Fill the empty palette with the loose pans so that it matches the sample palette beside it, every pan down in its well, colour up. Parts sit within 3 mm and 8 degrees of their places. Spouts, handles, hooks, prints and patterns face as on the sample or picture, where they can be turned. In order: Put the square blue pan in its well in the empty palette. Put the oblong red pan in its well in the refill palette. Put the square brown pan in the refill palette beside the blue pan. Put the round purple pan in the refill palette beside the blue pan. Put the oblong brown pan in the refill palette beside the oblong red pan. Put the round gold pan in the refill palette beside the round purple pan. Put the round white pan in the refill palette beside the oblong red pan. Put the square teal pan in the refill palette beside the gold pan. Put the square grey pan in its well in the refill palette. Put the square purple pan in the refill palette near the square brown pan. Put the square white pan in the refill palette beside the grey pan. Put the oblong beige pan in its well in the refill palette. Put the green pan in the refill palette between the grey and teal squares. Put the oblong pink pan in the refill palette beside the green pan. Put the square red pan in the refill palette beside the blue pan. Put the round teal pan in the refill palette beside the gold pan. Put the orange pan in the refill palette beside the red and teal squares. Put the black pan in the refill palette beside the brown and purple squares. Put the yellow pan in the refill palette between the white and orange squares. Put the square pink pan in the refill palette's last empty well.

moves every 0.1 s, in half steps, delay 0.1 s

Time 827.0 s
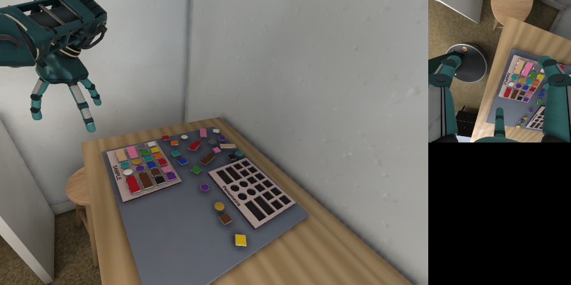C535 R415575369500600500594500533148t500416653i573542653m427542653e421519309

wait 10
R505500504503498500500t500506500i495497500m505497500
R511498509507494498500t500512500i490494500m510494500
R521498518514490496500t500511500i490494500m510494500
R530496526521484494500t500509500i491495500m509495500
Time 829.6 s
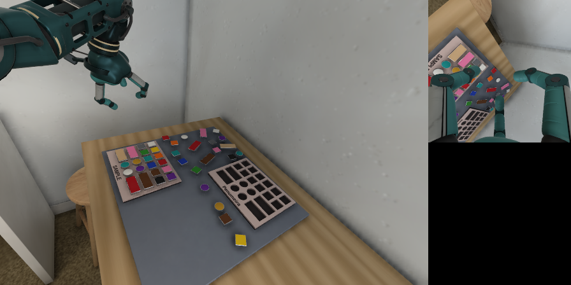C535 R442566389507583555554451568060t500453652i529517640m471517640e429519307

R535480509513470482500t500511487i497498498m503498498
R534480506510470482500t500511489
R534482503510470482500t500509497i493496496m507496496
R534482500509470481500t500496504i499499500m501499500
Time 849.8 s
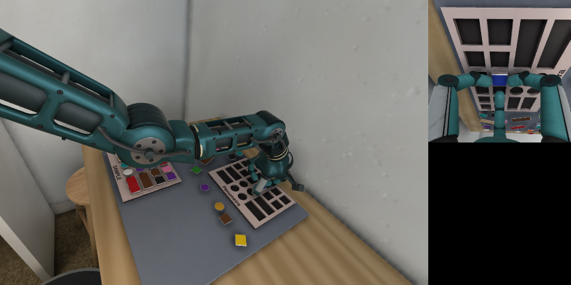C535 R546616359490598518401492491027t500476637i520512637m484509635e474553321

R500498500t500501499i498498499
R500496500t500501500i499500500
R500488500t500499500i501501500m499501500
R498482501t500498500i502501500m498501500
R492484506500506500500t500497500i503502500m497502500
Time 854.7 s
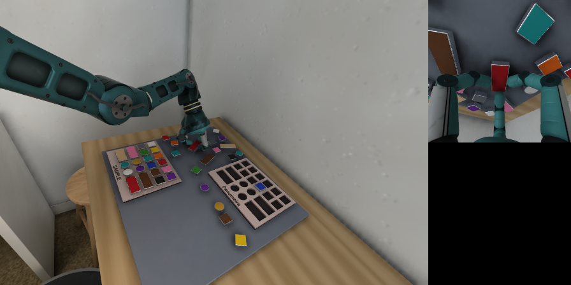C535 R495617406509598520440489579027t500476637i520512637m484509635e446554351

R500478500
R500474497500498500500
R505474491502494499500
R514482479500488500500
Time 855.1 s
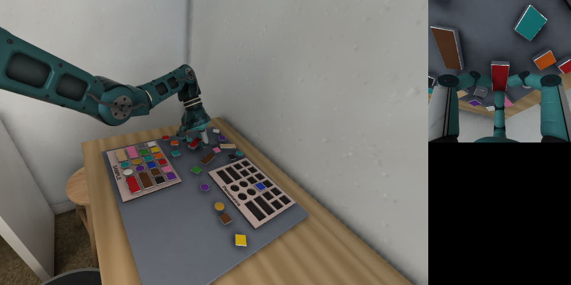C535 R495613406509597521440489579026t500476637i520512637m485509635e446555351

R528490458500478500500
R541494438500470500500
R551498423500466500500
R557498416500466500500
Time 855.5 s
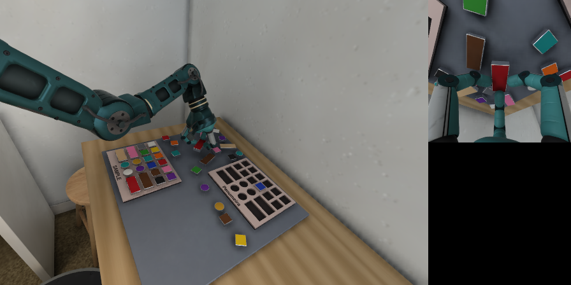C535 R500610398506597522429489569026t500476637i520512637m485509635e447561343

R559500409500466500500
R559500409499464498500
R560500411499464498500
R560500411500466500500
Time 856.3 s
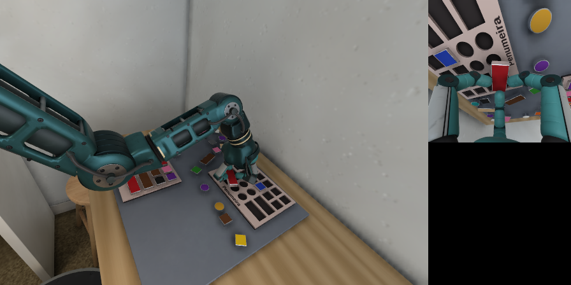C535 R525610360494597522404488525026t500476637i520512637m485509635e456569319

R552500420500466500500t500503498i497497499
R546498432500468500500
R533498452500474497500
R520502470500482497500i497497498
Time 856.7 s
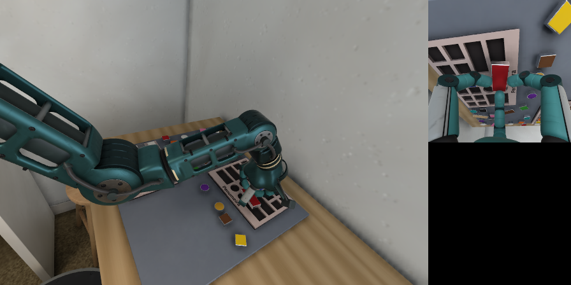C535 R536610343489597520401488501026t500477637i521512637m485509635e464566311

R507512487500490500500i497496498
R502520496i497496498
R499520498i497496498
R500512500i497496498
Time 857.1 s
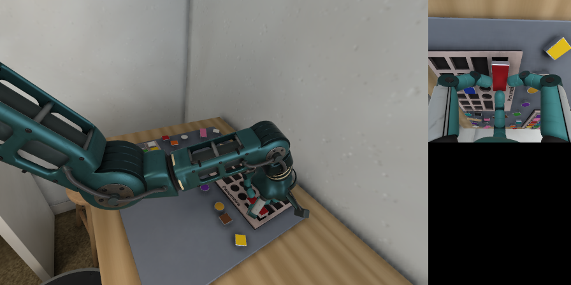C535 R539612338487597519401489492026t500477637i521512638m485509635e466565309

Ri497496498
Ri497496498
Ri497496498
Ri497496498
Ri497496498
Ri497496498
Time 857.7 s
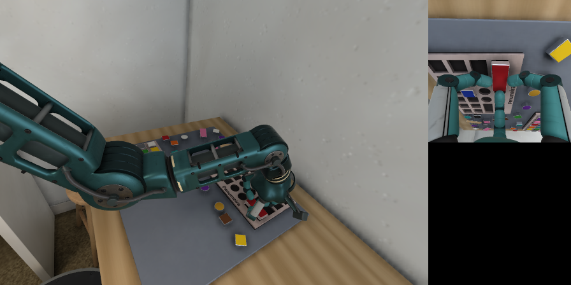C535 R539614338488597519401489492026t500477637i521512638m485509635e466566309

Ri497496498
Ri497496498
Ri497496498
R498500501498496501500i497496498
R498502501497492502500i497496498
R498506501i497496498
R498508501i497496498
R499508498i497496498
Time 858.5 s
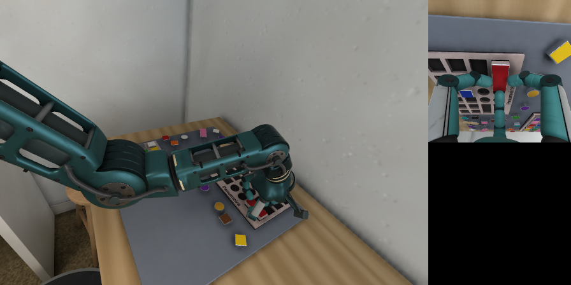C535 R539614338486598517401488489026t500477637i521512638m485509635e466565309

R500508500i497496498
Ri497496498
Ri497496498
Ri497496498
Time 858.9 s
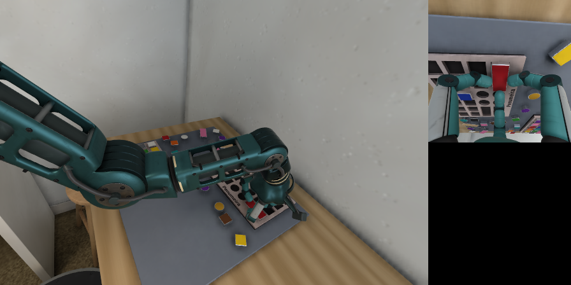C535 R539616338486598517401488489026t500477637i521512638m485509635e466565309

Ri497496498
Ri497496498
Ri497496498
Rt500502499i497497498
R500498500t500501500i499499500
R500496500t500499500i501500500
R500488500t500498500i501501500m499501500
R492482496t500497500i502501500m498501500
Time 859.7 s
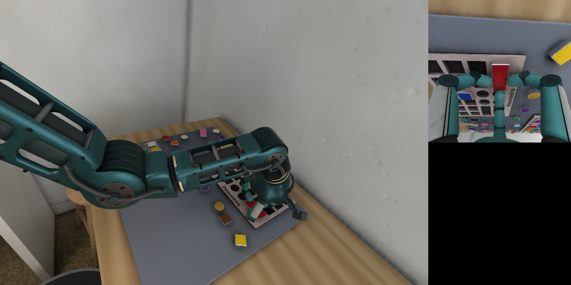C535 R539615338486597517401488489027t500476637i521512638m485509635e466565309

R459484483499502498500t500495500i505503500m491505501
R422490467498504497500i503502499
R401498460498506497500t500498500
R404502460498506497500
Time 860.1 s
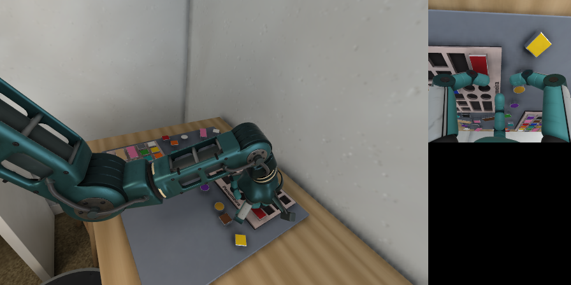C535 R528612334488598516401490491038t500471637i525514637m478513636e458571307

R440508475
R480510490
hold
hold
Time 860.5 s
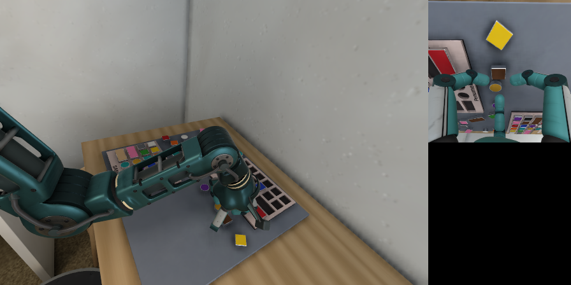C535 R517614330490598516401491493040t500471637i525514637m476514636e446578303

hold
hold
hold
hold
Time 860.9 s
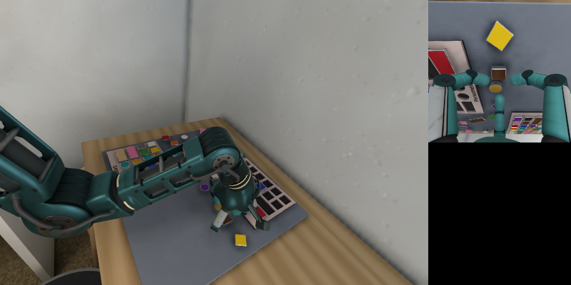C535 R517614330490598516401491493040t500471637i525514637m476514636e446578303

hold
R501512502
R501520502
R500518500
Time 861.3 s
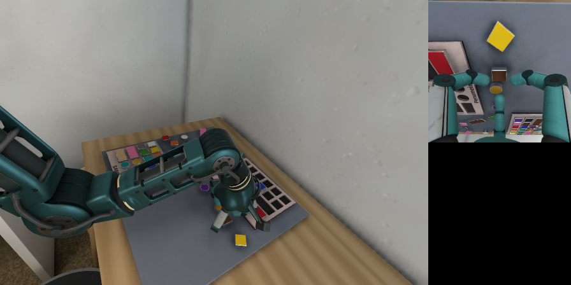C535 R518616330489598516401490493040t500471637i525514637m476514636e446578303

R500508500
hold
R500500500
hold
R500500500
Rt500504500i497498500m502499500
Rt500510500i492496500m507496500
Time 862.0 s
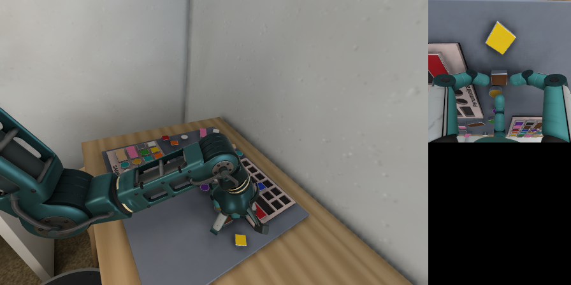C535 R518617330490598516401491493040t500471637i525514637m476514636e445578303

Rt500513500i489494500m510494501
Rt500500499i499499499m501500500
Rt500499497i497498496m500500498
hold
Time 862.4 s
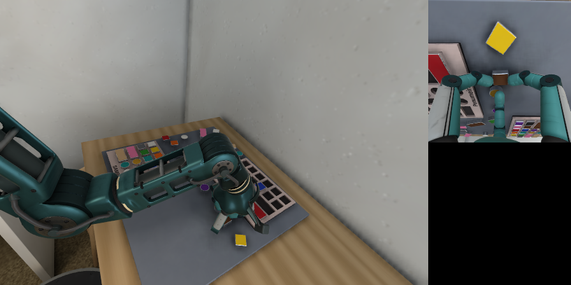C535 R518617330490598516401491493027t500478639i521512639m483510637e445578303

Rt500504499i495497498m502499499
Rt500505499i496498499
hold
R500492500
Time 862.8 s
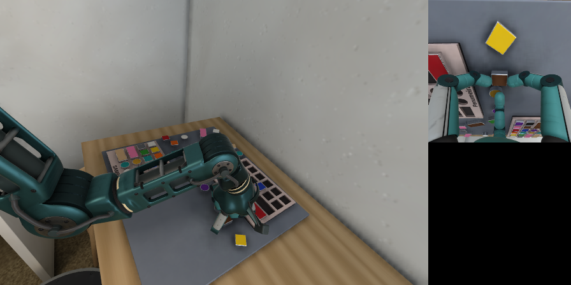C535 R518617330489598516401491493028t500477637i520512637m483510635e445578303

R500486500
R500478500
R501474502
R509476505
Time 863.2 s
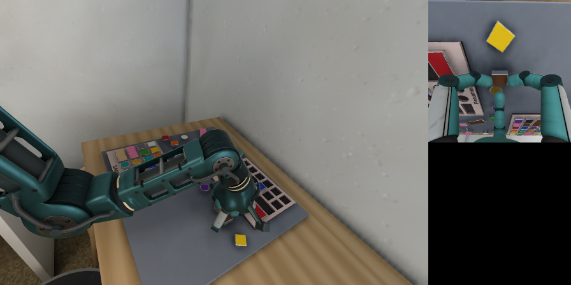C535 R518615330490598516401491493028t500477637i521512637m483510635e446578303

R517482512
R536490523
R552494535
R567496544
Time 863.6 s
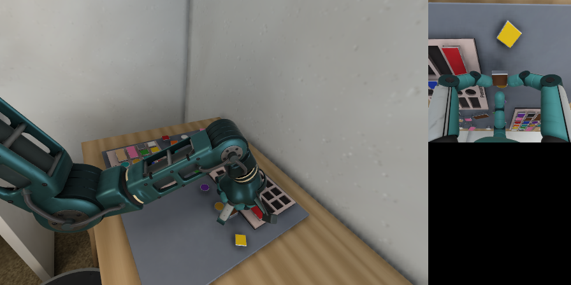C535 R522611332489598516401490493028t500477637i521512637m483510635e451576305

R575498551
R579500553
R576500553
R568498546
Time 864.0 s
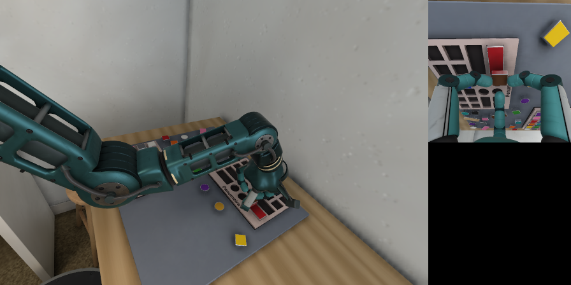C535 R537610343489598516401490493028t500477637i521512637m483510635e465566312

R561498539
R545500529
R526502518
R510510507
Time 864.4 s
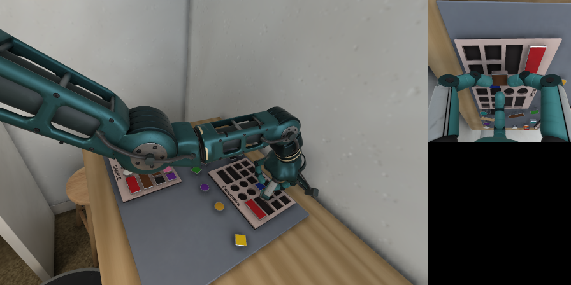C535 R550610351489598516401490493028t500477637i521512637m483510635e477552318

R504518502
R500518500
R500512500
hold
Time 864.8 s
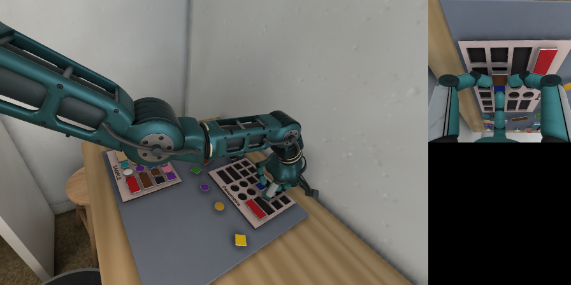C535 R551613352489598516401490493028t500477637i521512637m483510635e478549319

hold
hold
hold
R500500500500498500500
hold
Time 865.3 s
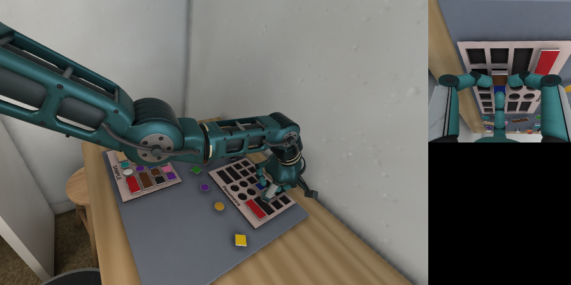C535 R551614352490598516401491493028t500477637i521512637m483510635e478549319

hold
R500502500
R500504500
R500506500
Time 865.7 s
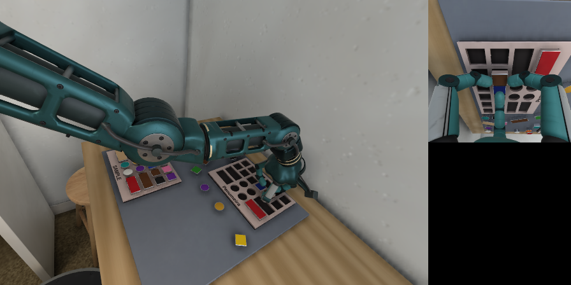C535 R551614352489598516401490492028t500477637i521512637m483510635e478549319

R500508500
R500508500
R500506500
R500504500502502499500
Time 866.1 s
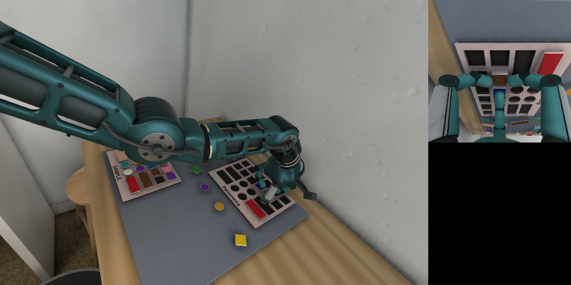C535 R551616352489598516401490492028t500477637i521512637m483510635e479549319

hold
hold
hold
R500498500t500502499i497498499
R500496500t500501500i499500500
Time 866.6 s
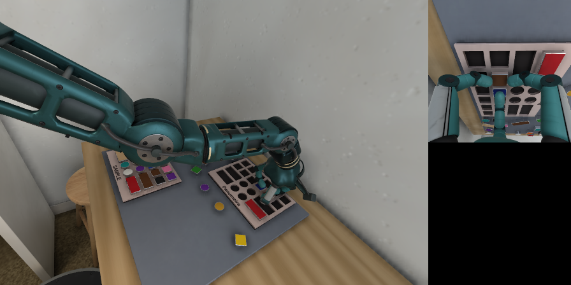C535 R551616352490598517401491493028t500477637i521512637m483510635e478550318

R500488500t500499500i501501500m499501500
R497482500t500498500i502501500m498501500
R488484501498504501500t500497500i503502500m497502500
R474490502498510501500t500495500i504502500m494504501
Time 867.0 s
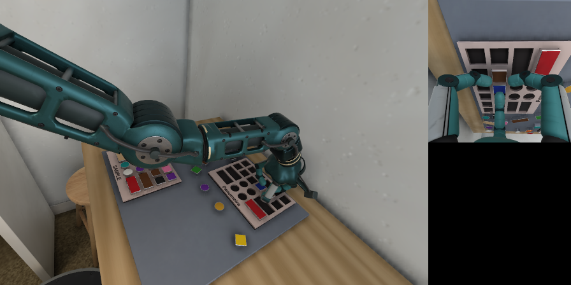C535 R551614352490598516401491493030t500476637i522513637m482510635e478550318

R450496503500518500500t500496499i502501499
R425498505500526500500t500498499
R406498506500528500500
R395500508501528502500
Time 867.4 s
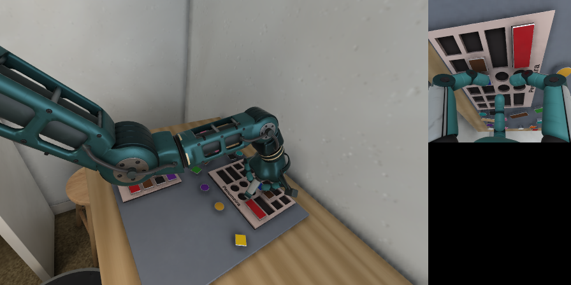C535 R539612353493598518401491508039t500472636i524514637m477513636e468561318

R389502507500528503500m499501500
R392502507498530501500
R402502507498530501500
R414504506500528503500
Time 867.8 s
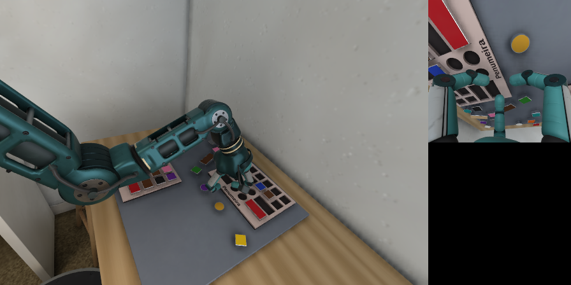C535 R516613355497598519405492529040t500472636i524514637m476514636e450574316

R438506505500520503500
R462508504500514503500
R484508502
R496510501
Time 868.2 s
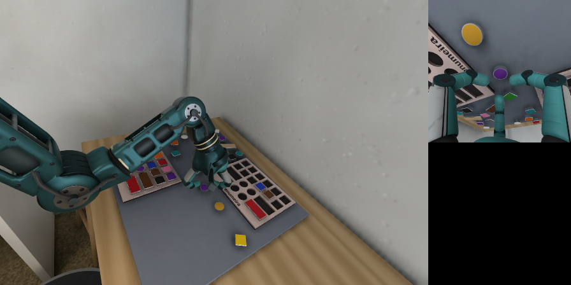C535 R504614355499598519410491542040t500472636i524514637m476514636e440578314

hold
R501502502500500500500
hold
R500500500
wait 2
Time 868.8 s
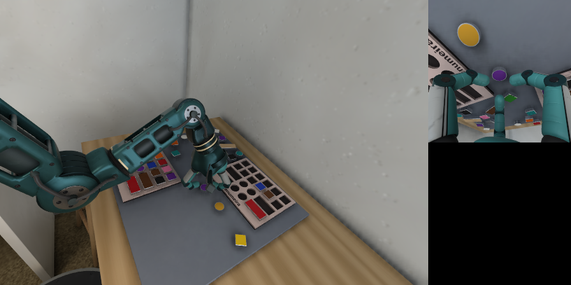C535 R504615356499598519410491543040t500472636i524514637m476514636e440578314

R500510500
R501520502
R501518502
hold
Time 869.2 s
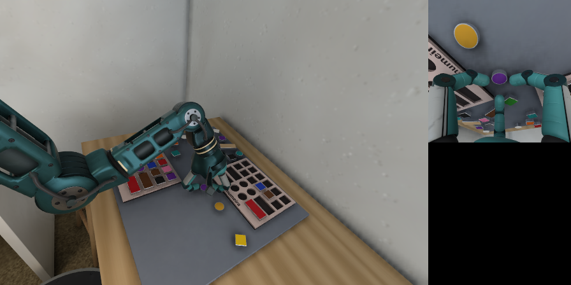C535 R505617356499598519410490543040t500472636i524514637m476514636e439579314

R500502500
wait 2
Rt500506500i495497500m505497500
Rt500512500i490494500m509495500
Rt500512500i489494500m510494500
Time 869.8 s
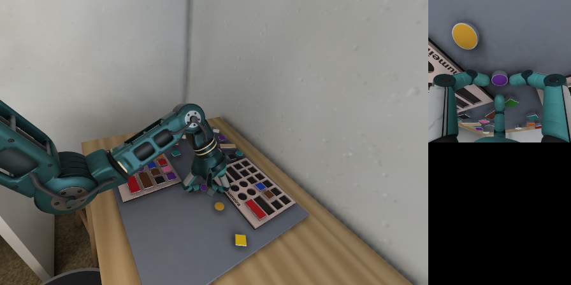C535 R505618356499598519410491543038t500473636i524514637m476514636e439579314

Rt500498499i499499498m500500499
Rt500498497i497498496m498501499
hold
Rt500504498i496498498m502499499
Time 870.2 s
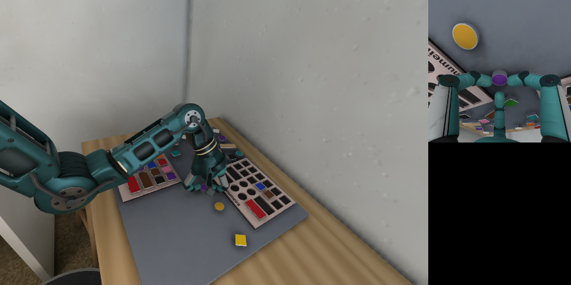C535 R505618356499598519410491543029t500476637i520511637m482511636e439579314

Ri497498499
R500492500t500504499
R500486500t500503499
R500478500i496497498
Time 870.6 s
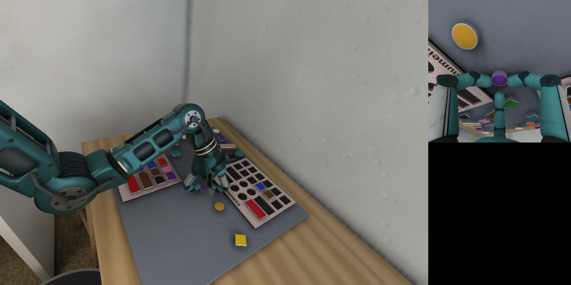C535 R505617356499598519410490543027t500476636i520512637m483510635e439579314

R502474499
R510474500500504500500
R520480500498510501500
R540486499498520501500
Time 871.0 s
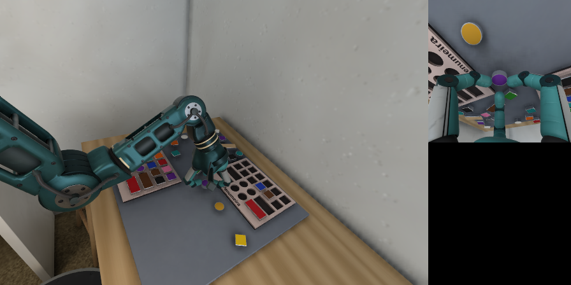C535 R505612356499598519410491544027t500476637i520511637m483510635e441578315

R558490500500526500500
R573496499500528500500
R583500499500528500500
R587500498500530500500
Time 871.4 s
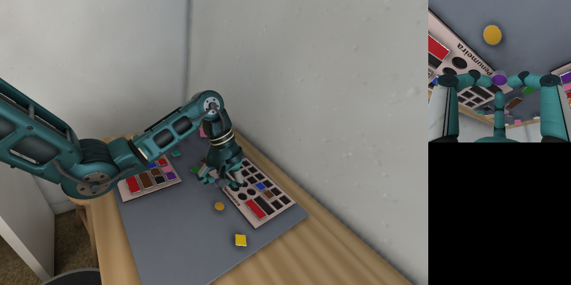C535 R517610356502598519419490558027t500476637i520511637m483510635e450573319

R584498498500530497500
R577498499500528497500
R566500500499526498500
R546502500500522500500
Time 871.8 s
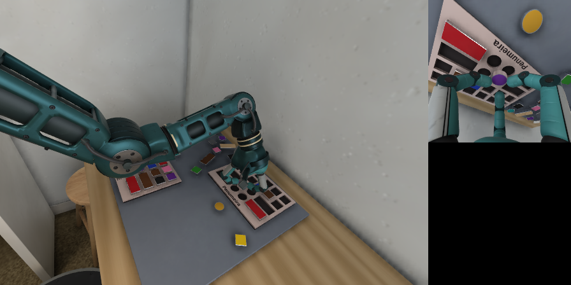C535 R535610355506598518434490574027t500476637i520511637m483510635e464562324

R527504499500516500500
R513512500
R503520500
R500518500
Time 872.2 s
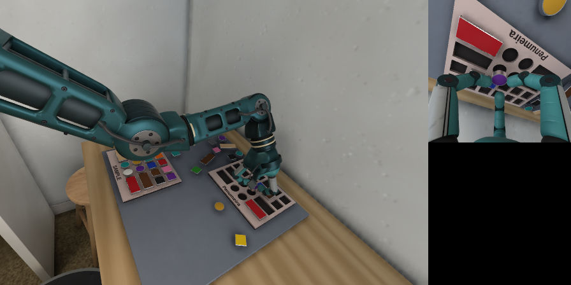C535 R542612355508598517443490582027t500476637i520511637m483510635e470554327

R500512500
R500504500
hold
hold
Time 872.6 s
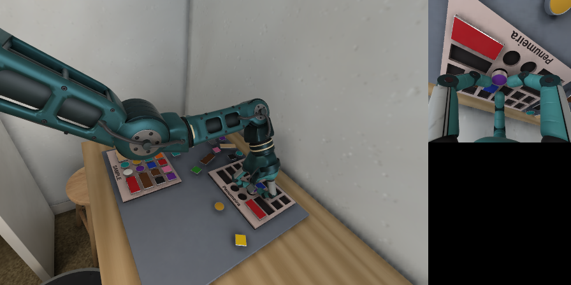C535 R542614355508598517443490581027t500476637i520511637m483510635e470554327

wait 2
R498502501498500497500
R498504501496500495500i497496498
R497506502i497496498
R498506501i497496498
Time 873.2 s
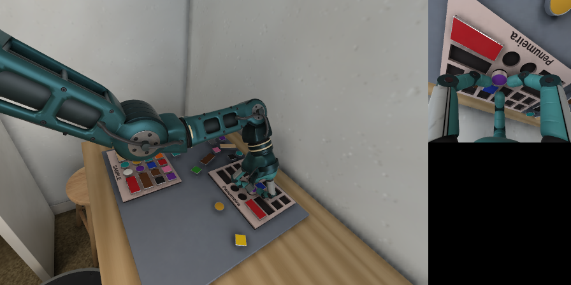C535 R542615355510598516443493582027t500476637i520511637m483510635e469555327

R500508500i497496498
R502508499i497496498
Ri497496498
R499502498i497496498
